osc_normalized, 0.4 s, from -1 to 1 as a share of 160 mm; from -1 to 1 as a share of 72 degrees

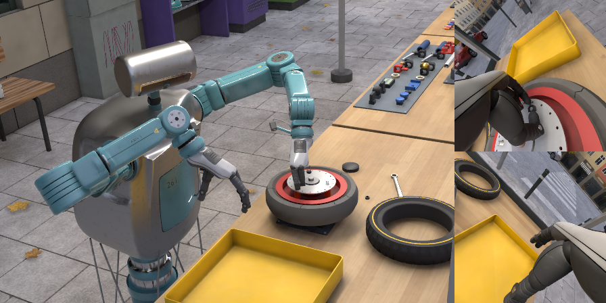R 447 -261 266, 0 0 -100, 100 0 0, 96, tips 15 -12 123, 21 106 124, 4 106 125. L 493 98 119, 0 0 -100, -36 93 0, 9, tips 18 -30 106, 18 -64 108, 7 -44 74. Base. Camera 1081 -1378 1020, -43 79 -44, 89 45 -8

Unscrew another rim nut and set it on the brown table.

[0.000, 0.000, 0.000, 0.000, 0.000, 0.000, -1.00, 0.000, 0.000, 0.000, 0.000, 0.000, 0.000, 0.000, 0.000, 0.000, -0.009, -0.009, -0.003, -0.001, -0.002, -0.641, 0.80, 0.000, 0.000, 0.000, 0.000, 0.000, 0.000, 0.000, 0.000, 0.000, 0.000, 0.000, 0.000]
